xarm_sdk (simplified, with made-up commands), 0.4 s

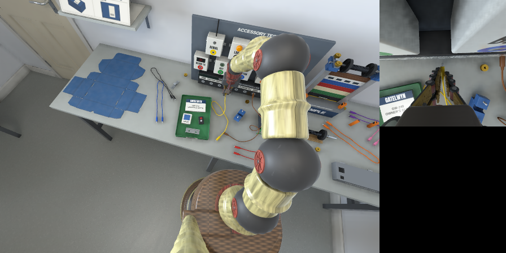R 690 -6 75, 20 -5 -98, -24 -97 0, 10. Base. Camera 40 195 914, 43 2 -90, 5 -100 0
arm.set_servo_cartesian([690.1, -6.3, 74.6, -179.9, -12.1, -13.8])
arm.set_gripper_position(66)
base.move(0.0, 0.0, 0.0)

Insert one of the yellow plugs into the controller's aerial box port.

arm.set_servo_cartesian([705.4, -9.7, 77.1, -179.9, -10.7, -13.8])
arm.set_gripper_position(0)
